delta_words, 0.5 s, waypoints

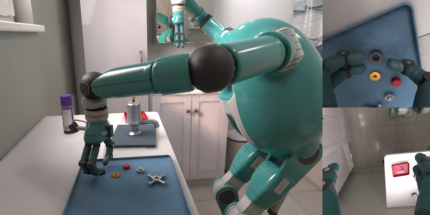R 82 45 1286, 0 100 0, 9 0 -100, 126, tips 0 -75 146, 12 74 147, -12 74 147. L -169 357 630, 0 100 1, 30 -1 95, 32, tips 0 26 130, 12 -24 130, -12 -24 130. Base. Camera 374, 0 28 96, 100 0 0

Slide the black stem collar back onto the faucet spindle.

R right 0 L left 1 down 13 tipaway 0 close 14t500494500i500509500m500508500
